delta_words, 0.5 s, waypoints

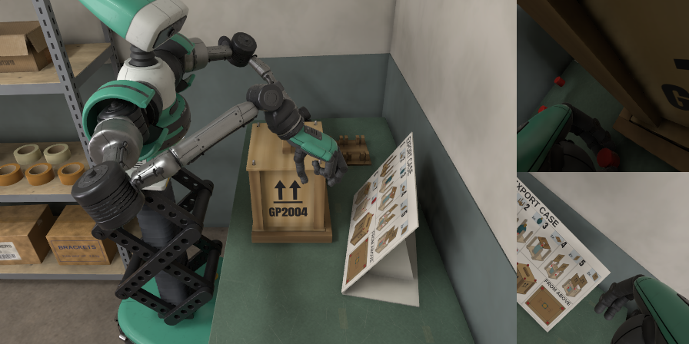R 96 524 728, -1 100 0, 100 0 -7, 40, tips 15 19 124, 24 74 125, 6 74 125, -10 40 66, -21 40 59. L 180 877 1246, -1 100 1, -84 -1 54, 14, tips 15 -29 125, 25 -58 126, 6 -58 125, -10 -40 61, -21 -40 55. Base. Camera 899, -3 57 82, 100 6 0

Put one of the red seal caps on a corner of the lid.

R right 0 close 1t500500500i500500500m500500500r500500500l500500500 L left 6 up 94 away 35 tipaway 0 close 14t502488497i498508497m500504498r500499496l500499498 B500500500
